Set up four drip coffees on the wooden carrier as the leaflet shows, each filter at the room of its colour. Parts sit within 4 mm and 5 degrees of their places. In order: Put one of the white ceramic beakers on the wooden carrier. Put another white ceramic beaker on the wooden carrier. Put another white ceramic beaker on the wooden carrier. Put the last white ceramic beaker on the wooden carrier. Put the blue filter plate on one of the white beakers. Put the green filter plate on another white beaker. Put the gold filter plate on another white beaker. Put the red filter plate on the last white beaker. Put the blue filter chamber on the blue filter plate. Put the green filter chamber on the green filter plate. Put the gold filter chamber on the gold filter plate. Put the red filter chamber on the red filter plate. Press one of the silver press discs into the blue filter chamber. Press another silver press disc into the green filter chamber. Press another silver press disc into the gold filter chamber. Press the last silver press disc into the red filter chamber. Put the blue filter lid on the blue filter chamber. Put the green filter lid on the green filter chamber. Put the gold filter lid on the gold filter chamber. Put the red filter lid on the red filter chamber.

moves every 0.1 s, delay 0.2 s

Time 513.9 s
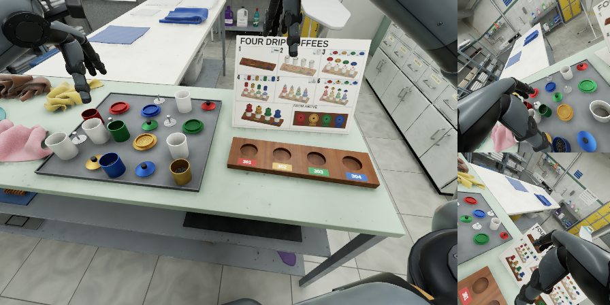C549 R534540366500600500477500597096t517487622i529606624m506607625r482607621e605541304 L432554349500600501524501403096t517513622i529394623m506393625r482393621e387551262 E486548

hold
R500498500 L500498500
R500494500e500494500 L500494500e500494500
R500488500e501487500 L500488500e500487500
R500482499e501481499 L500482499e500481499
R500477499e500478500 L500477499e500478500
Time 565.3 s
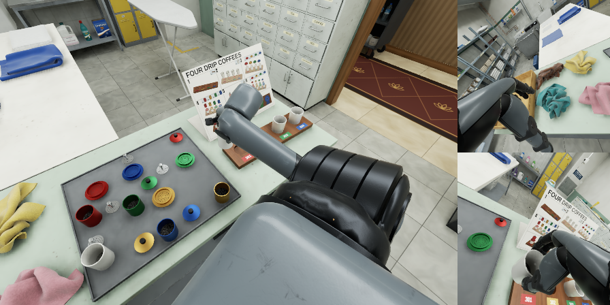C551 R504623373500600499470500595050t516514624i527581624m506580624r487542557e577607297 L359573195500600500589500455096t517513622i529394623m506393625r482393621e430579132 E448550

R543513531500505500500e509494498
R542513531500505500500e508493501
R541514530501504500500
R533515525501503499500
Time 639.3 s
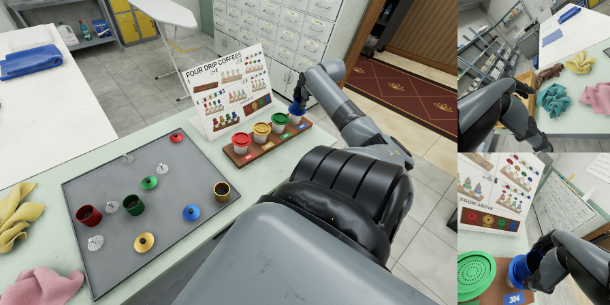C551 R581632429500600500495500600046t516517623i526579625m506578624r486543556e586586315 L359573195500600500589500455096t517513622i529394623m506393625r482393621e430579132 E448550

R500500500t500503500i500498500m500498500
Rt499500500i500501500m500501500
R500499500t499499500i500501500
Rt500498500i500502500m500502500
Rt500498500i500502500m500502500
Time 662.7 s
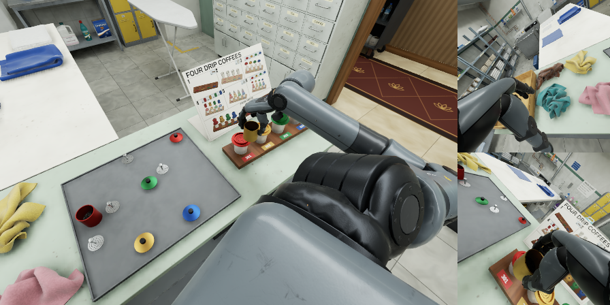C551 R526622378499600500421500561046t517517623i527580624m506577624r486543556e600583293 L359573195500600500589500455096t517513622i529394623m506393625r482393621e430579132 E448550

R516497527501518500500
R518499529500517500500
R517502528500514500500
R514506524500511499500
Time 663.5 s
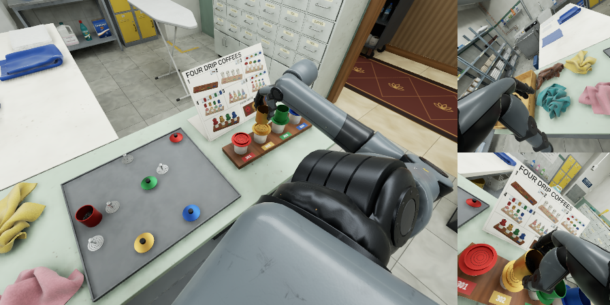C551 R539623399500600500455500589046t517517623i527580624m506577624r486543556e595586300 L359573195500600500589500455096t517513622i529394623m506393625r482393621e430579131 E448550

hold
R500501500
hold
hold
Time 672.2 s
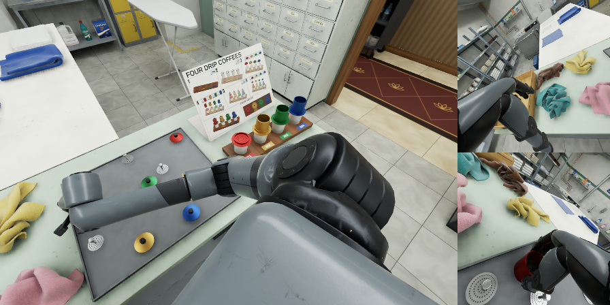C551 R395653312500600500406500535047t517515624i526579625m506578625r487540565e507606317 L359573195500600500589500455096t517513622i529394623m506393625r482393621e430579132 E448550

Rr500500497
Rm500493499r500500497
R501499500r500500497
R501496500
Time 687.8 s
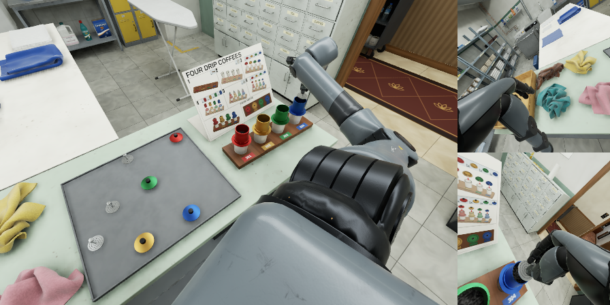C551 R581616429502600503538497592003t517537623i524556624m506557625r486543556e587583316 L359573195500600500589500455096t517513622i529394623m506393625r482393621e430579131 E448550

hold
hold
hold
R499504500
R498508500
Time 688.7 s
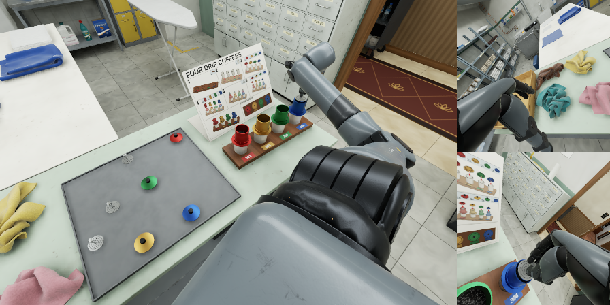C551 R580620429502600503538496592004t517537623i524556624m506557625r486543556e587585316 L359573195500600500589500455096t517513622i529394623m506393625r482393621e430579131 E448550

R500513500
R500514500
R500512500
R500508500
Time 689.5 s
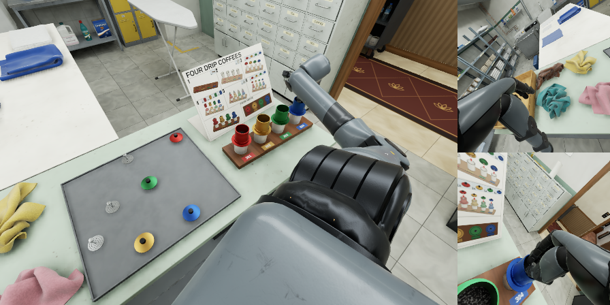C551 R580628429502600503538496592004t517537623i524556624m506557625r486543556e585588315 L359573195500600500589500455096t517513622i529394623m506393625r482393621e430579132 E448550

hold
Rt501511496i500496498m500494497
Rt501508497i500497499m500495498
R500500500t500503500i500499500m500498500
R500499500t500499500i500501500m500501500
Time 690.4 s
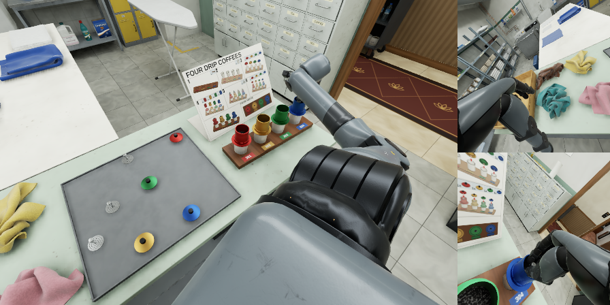C551 R580627429502600503538496592006t517535624i524557624m506558625r486543556e585588315 L359573195500600500589500455096t517513622i529394623m506393625r482393621e430579131 E448550

hold
hold
Rt500499500
R500499500
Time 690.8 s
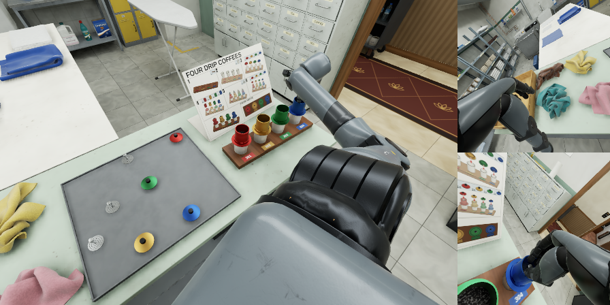C551 R580627429502600503538496592011t517533623i525560624m506561625r486543556e585587315 L359573195500600500589500455096t517513622i529394623m506393625r482393621e430579132 E448550

R500494500
R499488499t500497500i500503500m500503500
R495481498t500494500i501506500m500506500r500499505e505492501
R489478496500499501500t500495500
R475481492500497501500m500503500r500499505
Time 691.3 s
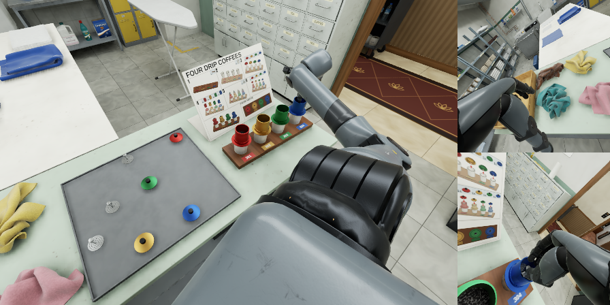C551 R580623429502600503538496592014t517532623i525562624m506562625r486543556e586587315 L359573195500600500589500455096t517513622i529394623m506393625r482393621e430579131 E448550

R462487488500495500500r500499505
R453493486500494499500r500499505
R449497485500493500500r500499504
R448500484499491500500e496504501
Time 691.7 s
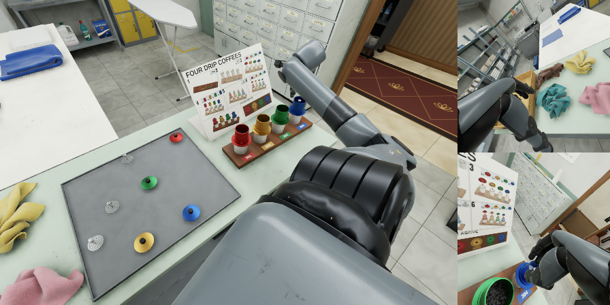C551 R567616425501600504533496594022t517528623i525566624m506567625r487541563e587586315 L359573195500600500589500455096t517513622i529394623m506393625r482393621e430579132 E448550

R448502484499490500500e496502502
R448503484500490501500e495503504
R447504484500490501500
R447504484500489500500
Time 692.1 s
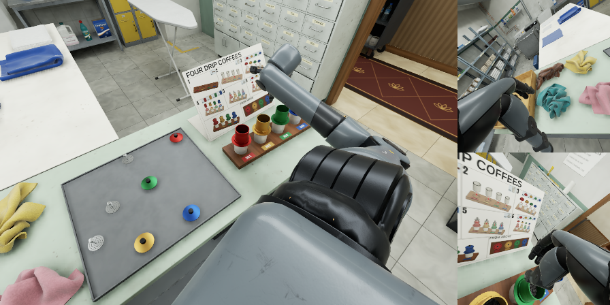C551 R544617418501600504520496598023t517527623i525566624m506567625r487541566e585588315 L359573195500600500589500455096t517513622i529394623m506393625r482393621e430579132 E448550

R448504484500488500500
R448504484499487501500
R448505484499487501500
R448505484500488501500e486501511
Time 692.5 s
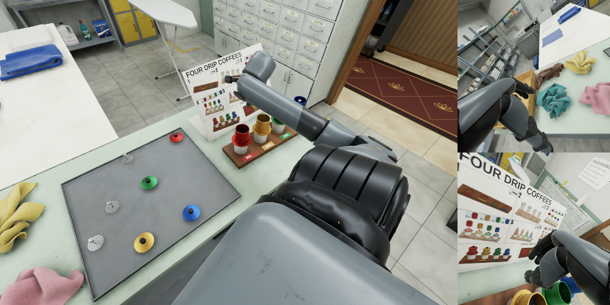C551 R521618410501600504503496600023t517527623i525566624m506567625r487541566e582590317 L359573195500600500589500455096t517513622i529394623m506393625r482393621e430578132 E448550

R448506484500488501500
R448506484500487500500
R447507483500486500500
R447507483500487501500
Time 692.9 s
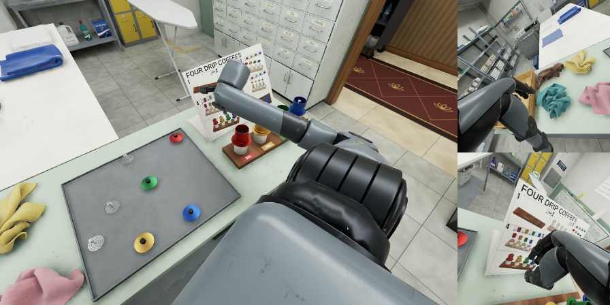C551 R498621403500600503484497599023t517527623i525566624m506567625r487541566e575591322 L359573195500600500589500455096t517513622i529394623m506393625r482393621e430579132 E448550

R448508484500487501500
R449509484500487501500
R449509484500488501500
R448509483500488501500
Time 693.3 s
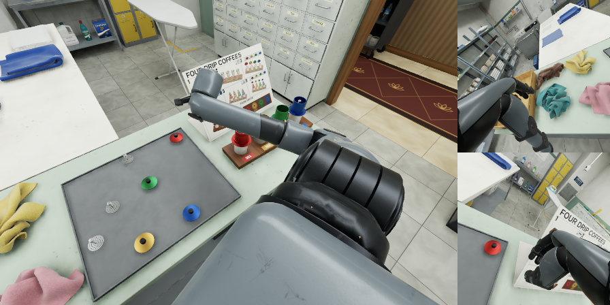C551 R475625396499600503465496594023t517527623i525566624m506567625r487541566e564594328 L359573195500600500589500455096t517513622i529394623m506393625r482393621e430579132 E448550

R448509483500488501500
R448510483500488500500
R449510484500489500500
R449511484500489501500
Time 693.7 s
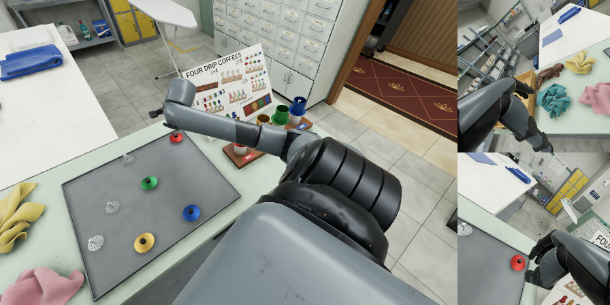C551 R452629389498600503449497586023t517527623i525566624m506567625r487541566e551596331 L359573195500600500589500455096t517513622i529394623m506393625r482393621e430579131 E448550

R449512483500490501500
R449512483500491501500
R449512483500491501500e461498499
R450514484500492501500
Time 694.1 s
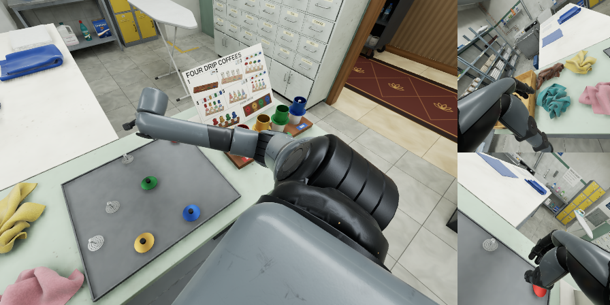C551 R430634381498600503436497577023t517527623i525566624m506567625r487541566e534598332 L359573195500600500589500455096t517513622i529394623m506393625r482393621e430579131 E448550

R452515485500493500500
R460516487500495500500
R470515490500497501500
R485513494
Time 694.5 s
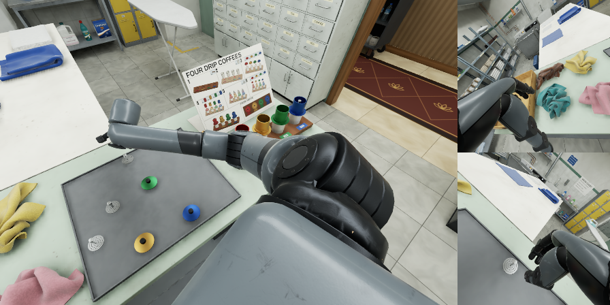C551 R408640375498600502427497568023t517527623i525566624m506567625r487541566e515597331 L359573195500600500589500455096t517513622i529394623m506393625r482393621e430579131 E448550

R496510499
R501507500
hold
R501501501
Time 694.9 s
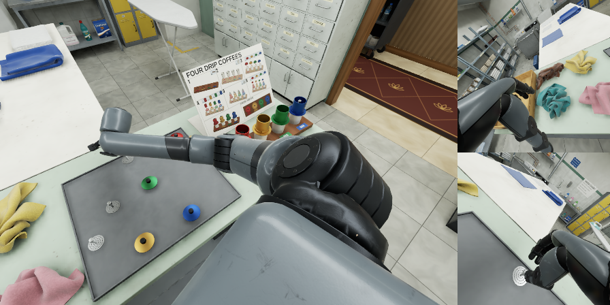C551 R402646373498600502426497567023t517527623i525566624m506567625r487541566e507596328 L359573195500600500589500455096t517513622i529394623m506393625r482393621e430579132 E448550

hold
hold
hold
R502506501
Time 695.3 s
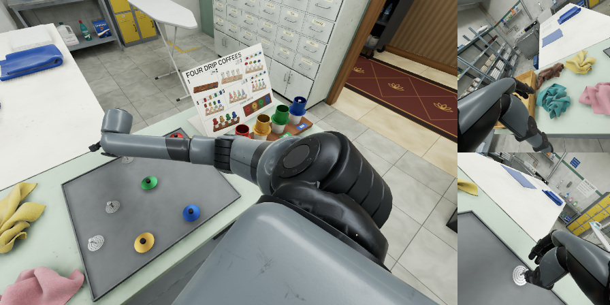C551 R402646373497600502426497567023t517527623i525566624m506567625r487541566e508597328 L359573195500600500589500455096t517513622i529394623m506393625r482393621e430579132 E448550

R503512502
R502515501
R501513500t500502500i500498500m500497500
R500511500i500499500m500498499
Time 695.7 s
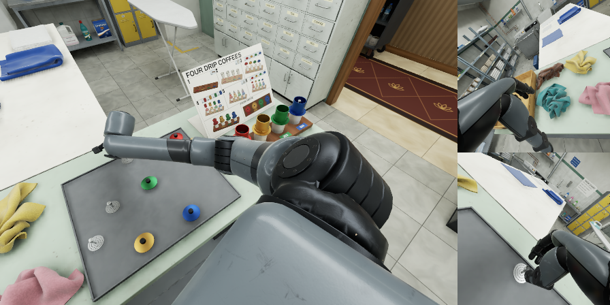C551 R403649374497600502426497567023t517527623i525566624m506567625r487541566e508597327 L359573195500600500589500455096t517513622i529394623m506393625r482393621e430579132 E448550

R499507500t501506499i500498500m500497499r500500499
R500505500t500501500m500499500r500500501
R500503500t500503500m500498500r500499500
R500502500t500499500i500499500r500500501
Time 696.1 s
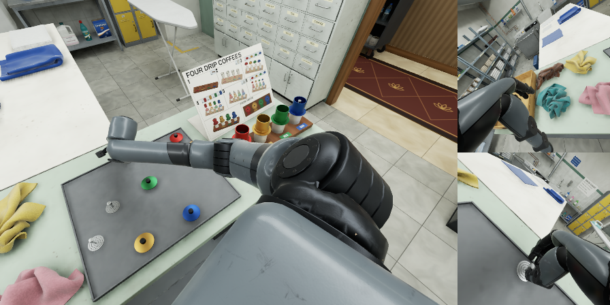C551 R403654374497600502426497567017t517531623i525565624m506564624r487541566e507598326 L359573195500600500589500455096t517513622i529394623m506393625r482393621e430579132 E448550

R500500500t500502500i500499500
Rt500506498i500496499m500497499r500500498
Rt500503500i500496500m500497500r500499500
Rt500502501m500496501r500500501
Ri500497501m500497501r500500501
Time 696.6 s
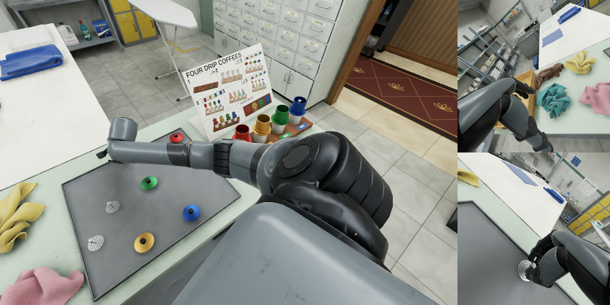C551 R403654373497600502426497567013t517533623i525563624m506562624r487540566e507599326 L359573195500600500589500455096t517513622i529394623m506393625r482393621e430579132 E448550

Rt500502500i500496500m500495500
Rt500505500i500495500m500494500
Rt500501500m500499500
Rt500505498i500498499m500499498r500500499
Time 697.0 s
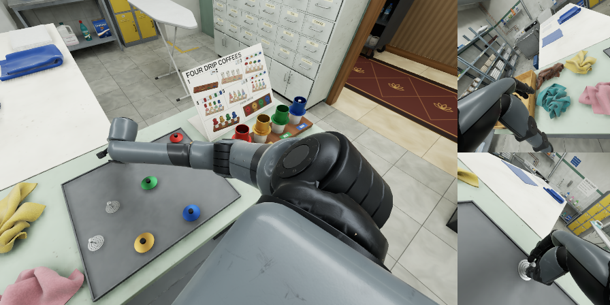C551 R403654373497600502426497567007t517535624i525559625m506558625r487540567e507599326 L359573195500600500589500455096t517513622i529394623m506393625r482393621e430579132 E448550

Rt501509496i500496498m500497497r500500497
Rt501513496i500495498m500495497
Rr500500497
Rt501510497r500500497
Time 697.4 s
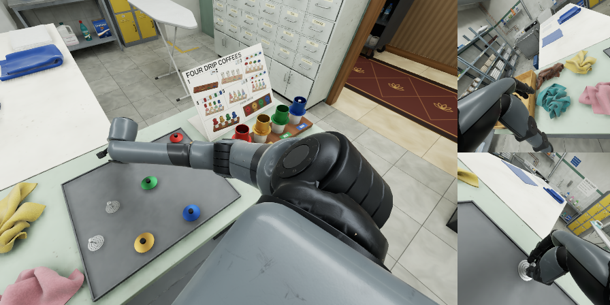C551 R403654373497600502426497567005t517536623i524557625m506557624r487540566e507599326 L359573195500600500589500455096t517513622i529394623m506393625r482393621e430579132 E448550

Rr500500497
Rr500500497
R500499500
R500496500i500494498r500500497
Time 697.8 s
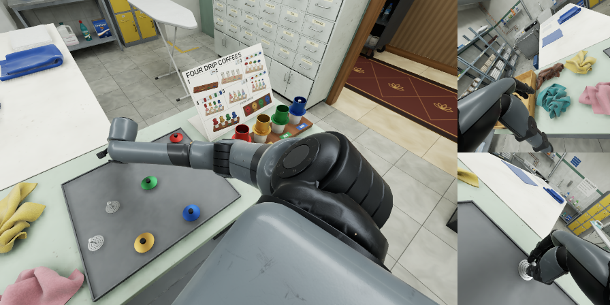C551 R403654373497600502426497567004t517537623i524557625m506557624r487540562e507599326 L359573195500600500589500455096t517513622i529394623m506393625r482393621e430579132 E448550

R502491501
R508486502
R515484504500501500500r500501499
R526482507500503500500
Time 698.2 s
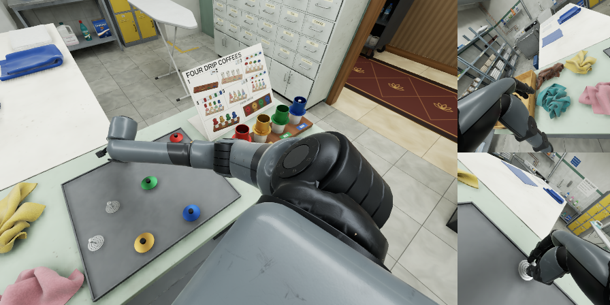C551 R403653374497600502426496567004t517537623i524557625m506557624r487540558e508598326 L359573195500600500589500455096t517513622i529394623m506393625r482393621e430579132 E448550

R536480509500505500500e534501511
R544479511500507500500r500501499e540500511
R548478513500508500500
R550478513499509499500
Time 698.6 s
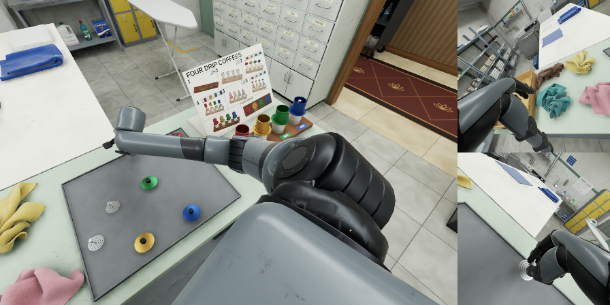C551 R414645376497600503429496570004t517537623i524557625m506557624r487541557e519599330 L359573195500600500589500455096t517513622i529394623m506393625r482393621e430579132 E448550

R551479513499509499500
R551480514500510500500
R551481514500511499500
R552482514499512499500
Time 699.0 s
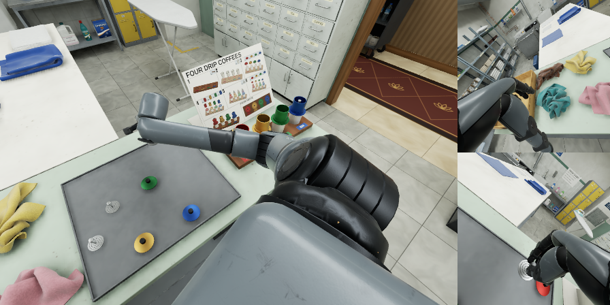C551 R435635381497600503439496579004t517537623i524557625m506557624r487542557e537598332 L359573195500600500589500455096t517513622i529394623m506393625r482393621e430579131 E448550

R552483514499513499500
R552484513500513499500e535490496
R552484513500513500500
R553485514499513500500
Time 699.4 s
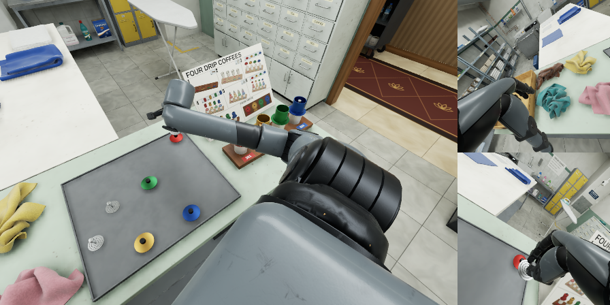C551 R458627387498600503453496588004t517537623i524557625m506557624r487542557e553596331 L359573195500600500589500455096t517513622i529394623m506393625r482393621e430579132 E448550

R553487514499514499500
R553487514500514499500
R554488514500514499500
R554490514500514499500
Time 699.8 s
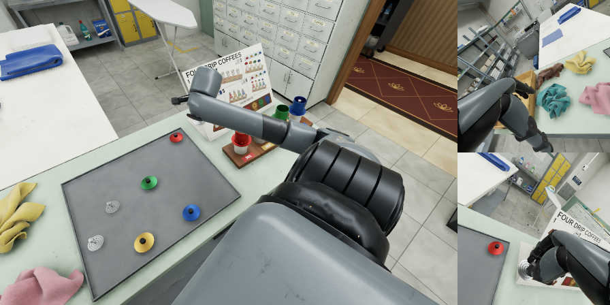C551 R480620393498600503471496596004t517537623i524557625m506557624r487542557e567592327 L359573195500600500589500455096t517513622i529394623m506393625r482393621e430579132 E448550

R554491514500514500500
R555491514499513500500e520495486
R555492514499513499500e518494487
R554493514500512499500e515496487
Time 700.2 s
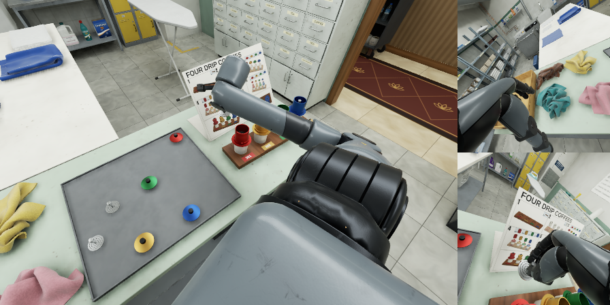C551 R503615399499600504492496600004t517537623i524557625m506557624r487542557e577591320 L359573195500600500589500455096t517513622i529394623m506393625r482393621e430579132 E448550

R554495513500512499500e513498486
R554496513500511499500e512498487
R554496514500510500500e511497489
R554497514500509500500
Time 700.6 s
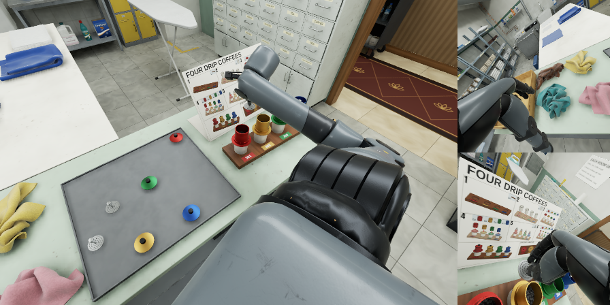C551 R527612405500600503510497599004t517537623i524557625m506557624r487542557e584589314 L359573195500600500589500455096t517513622i529394623m506393625r482393621e430579131 E448550

R552499513500509499500
R544503510500507499500
R533507508500504499500
R517512505
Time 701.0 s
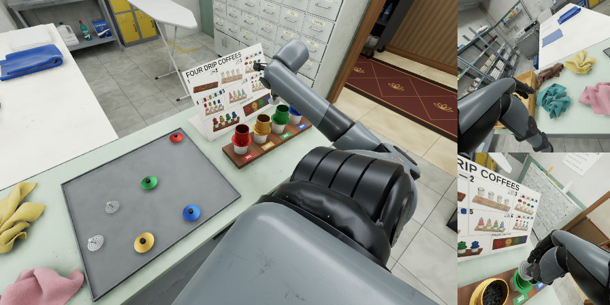C551 R551610411500600503524497597004t517537623i524557625m506557624r487542557e588588310 L359573195500600500589500455096t517513622i529394623m506393625r482393621e430579132 E448550

R505514501501501500500
R500512500
R499507500
R500503500
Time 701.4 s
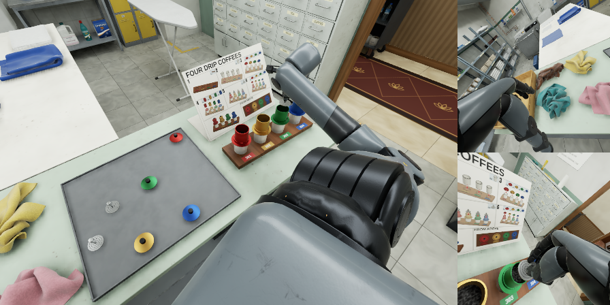C551 R560615414501600503528497596004t517537623i524557625m506557624r487542557e589589307 L359573195500600500589500455096t517513622i529394623m506393625r482393621e430579131 E448550

hold
R500501499t502509497i499493497r500501500
hold
hold
